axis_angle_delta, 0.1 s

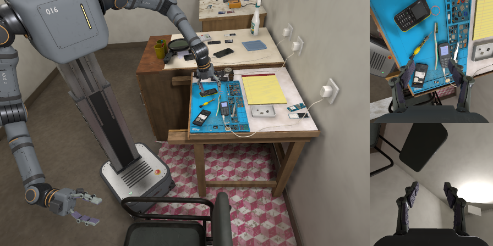R 533 -282 138, 85 52 -7, -30 59 75, 62. L 346 476 124, 12 17 -98, 80 56 20, 80. Camera 1001 -205 817, -57 42 -70, 66 74 -10

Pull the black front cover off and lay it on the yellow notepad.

right position: 0.0 0.0 -0.1; rotation: 0.65 -0.57 -0.50 0.2
left position: -1.9 1.5 -1.9; rotation: 0.50 0.11 -0.86 12.2
